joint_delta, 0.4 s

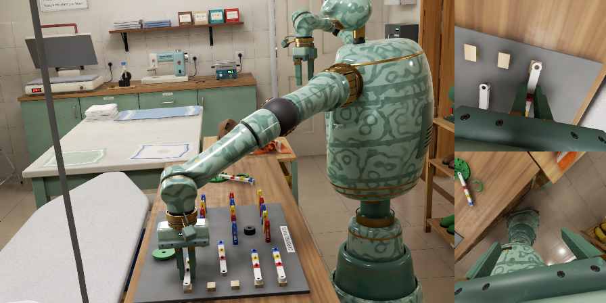R joints 132 45 -91 130 -92 113 -132, 298 -159 329, 0 0 -100, 0 -100 0, 110. L joints 93 86 -128 40 145 -77 -92, 233 783 31, -1 0 -100, 86 51 0, 13. Torso joints 367. Base. Camera -384 1638 598, 48 -84 -27, -87 -48 -7

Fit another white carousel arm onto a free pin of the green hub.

L591555583562372391592487 B500500500
